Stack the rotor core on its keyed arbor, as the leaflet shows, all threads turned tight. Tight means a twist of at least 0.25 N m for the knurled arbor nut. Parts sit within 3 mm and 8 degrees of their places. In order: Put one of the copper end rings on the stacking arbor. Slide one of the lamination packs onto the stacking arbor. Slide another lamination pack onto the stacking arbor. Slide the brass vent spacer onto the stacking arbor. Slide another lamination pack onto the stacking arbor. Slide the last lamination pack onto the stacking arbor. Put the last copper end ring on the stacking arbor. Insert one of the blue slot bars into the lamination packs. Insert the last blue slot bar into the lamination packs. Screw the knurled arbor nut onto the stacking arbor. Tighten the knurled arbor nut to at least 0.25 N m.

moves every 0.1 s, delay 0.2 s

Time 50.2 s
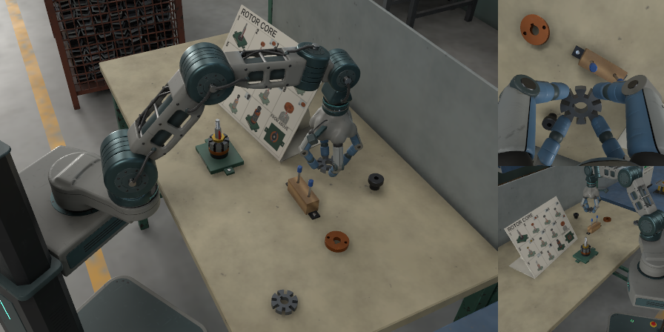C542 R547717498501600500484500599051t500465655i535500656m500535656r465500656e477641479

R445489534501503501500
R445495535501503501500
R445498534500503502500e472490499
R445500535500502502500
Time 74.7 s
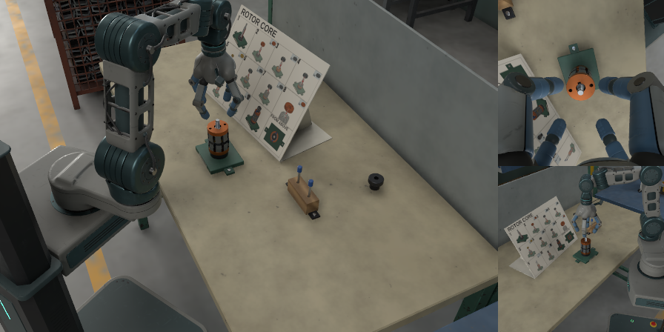C542 R476705541500600500418500557072t500455657i546500657m500546657r455500657e441624480

B464500493
B455500491
B447501490
B441501489
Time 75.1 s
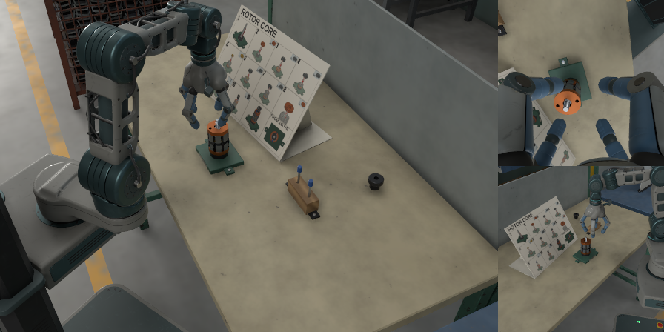C542 R470705529500600500419500558072t500455657i546500657m500546657r455500657e435624470

B438501489
B436501489
B435501489
B437501490
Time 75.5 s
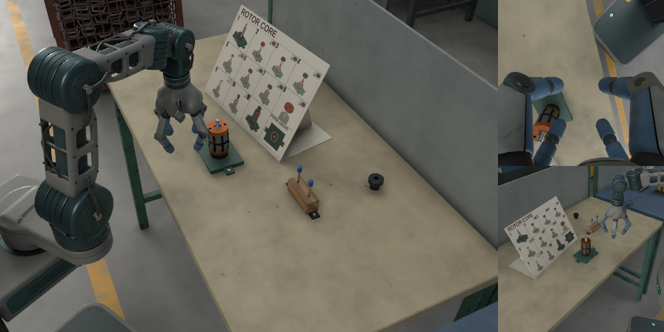C542 R456705504500600500421499561072t500455657i546500657m500546657r455500657e419624448

B442500490
B448500491
B455500491
B463500492
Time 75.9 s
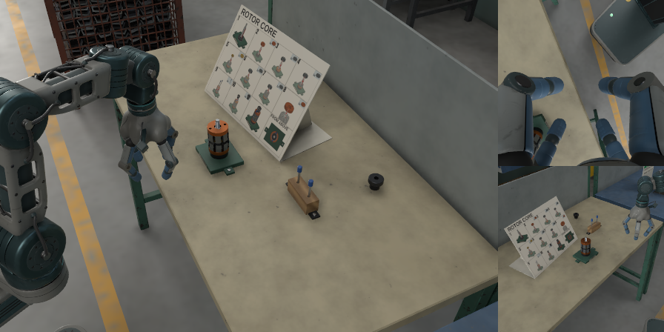C542 R440705481500600501423499564072t500455657i546500657m500546657r455500657e402624425

B473500495
B485500497
hold
B507500495
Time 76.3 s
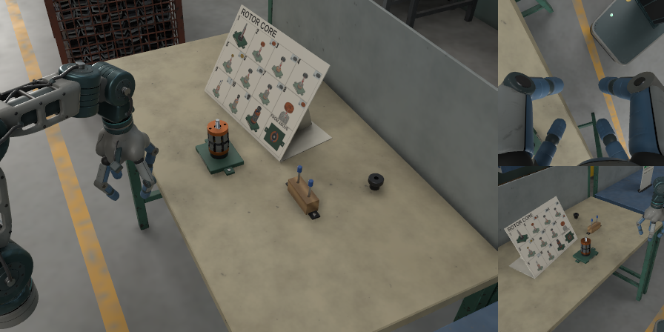C542 R432705467500600501424499565072t500455657i546500657m500546657r455500657e391624411

B519500488
B530500479
R502501501 B539499471
B547498464
